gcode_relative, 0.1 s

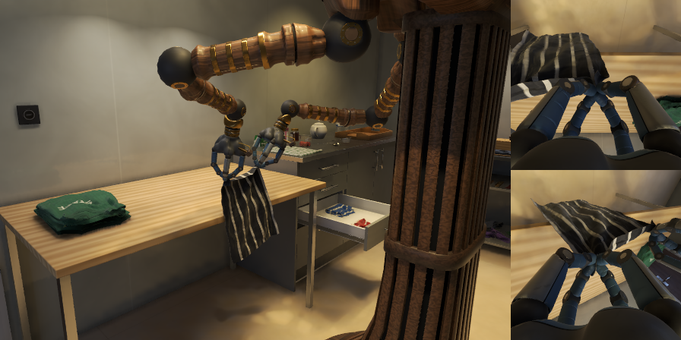R 660 -49 986, 22 47 -86, 65 59 49, 1, tips 0 -11 175, 10 2 174, -1 10 174, -10 -3 173. L 655 160 966, 23 0 -97, -69 71 -16, 5, tips 0 14 174, 9 -1 172, -1 -11 172, -4 2 168. Base. Camera -424 1106 1319, 68 -70 -22, -72 -69 0

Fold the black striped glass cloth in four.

T1 G91 G1 X9.6 Y-0.3 Z-10.1 A-0.2 B0.6 C0.1 S0.0
T2 G91 G1 X9.0 Y0.2 Z-9.6 A-0.1 B0.6 C0.0 S0.0
